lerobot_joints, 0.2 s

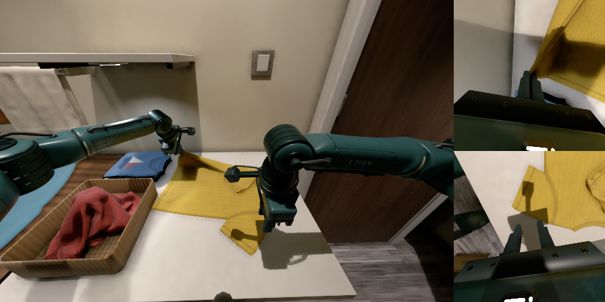R joints 94 37 -82 127 -87 96 0, 342 -98 99, 9 1 -100, 100 1 9, 32. L joints 94 29 -98 65 78 -60 -55, 695 194 78, 52 -5 -85, -85 9 -52, 2. Torso joints 257. Base. Head -1 31. Camera 119 -2 428, 85 -2 -52, -2 -100 0
{"right_j1.pos": 93.8, "right_j2.pos": 36.7, "right_j3.pos": -82.3, "right_j4.pos": 127.1, "right_j5.pos": -86.5, "right_j6.pos": 95.7, "right_j7.pos": 0.1, "right_grip.pos": 29, "left_j1.pos": 94.4, "left_j2.pos": 28.9, "left_j3.pos": -97.8, "left_j4.pos": 64.7, "left_j5.pos": 78.3, "left_j6.pos": -59.7, "left_j7.pos": -55.2, "left_grip.pos": 2, "t1.pos": 256.8, "forward.pos": 0.0, "left.pos": 0.0, "turn_left.pos": 0.0, "pan.pos": -1.2, "tilt.pos": 31.4}

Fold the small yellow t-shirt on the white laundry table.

{"right_j1.pos": 93.8, "right_j2.pos": 36.7, "right_j3.pos": -82.3, "right_j4.pos": 127.1, "right_j5.pos": -86.5, "right_j6.pos": 95.7, "right_j7.pos": 0.1, "right_grip.pos": 29, "left_j1.pos": 94.5, "left_j2.pos": 29.5, "left_j3.pos": -97.9, "left_j4.pos": 65.9, "left_j5.pos": 78.0, "left_j6.pos": -59.7, "left_j7.pos": -54.5, "left_grip.pos": 1, "t1.pos": 256.8, "forward.pos": -0.1, "left.pos": 0.0, "turn_left.pos": 0.0, "pan.pos": -1.2, "tilt.pos": 31.4}
